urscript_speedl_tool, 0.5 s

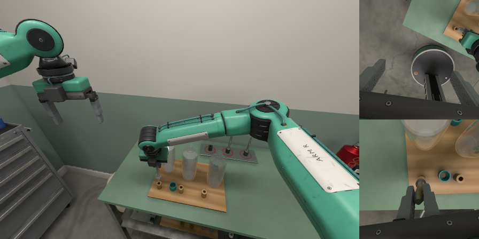R -102 519 425, 1 97 26, 100 1 -7, 14. L -300 225 351, 0 100 0, 100 0 6, 110. Base. Camera 704, 0 54 84, 100 0 0

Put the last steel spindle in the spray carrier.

speedl(in_tool([0.129, 0.106, -0.159, 0.00, 0.01, 0.00]), a=5) # right
rq_move(255) # right
speedl(in_tool([0.000, 0.001, 0.000, 0.00, 0.00, 0.00]), a=5) # left
rq_move(0) # left
set_base([0.000, 0.000, 0.000])
